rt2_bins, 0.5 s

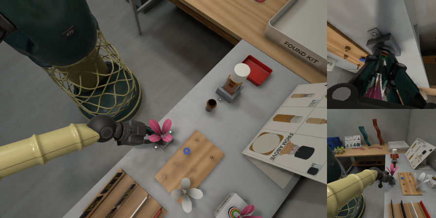R 720 -60 65, 49 47 -73, -68 73 1, 13. Camera 860 -122 784, -26 22 -94, 74 67 -5

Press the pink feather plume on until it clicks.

0 128 129 123 127 129 128 255
